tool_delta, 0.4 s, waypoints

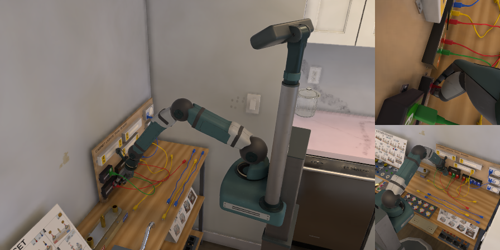R -364 1037 1312, -68 64 -34, 31 68 66, 0, tips 13 37 123, 16 58 125, 7 45 63. Camera 1940, 0 47 89, 100 0 0

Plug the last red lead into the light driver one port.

R499500494500500500509t500492500i499508500m500500501
